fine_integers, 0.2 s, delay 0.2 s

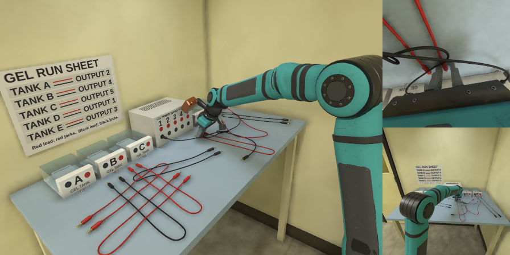R 741 -407 17, 49 -6 -87, 13 99 0, 20. Camera 259 506 505, 46 -80 -40, -88 -47 -7
74107,-40731,1744,1666,26145,-465,2003

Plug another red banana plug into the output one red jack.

74130,-40725,1650,1676,26145,-459,2
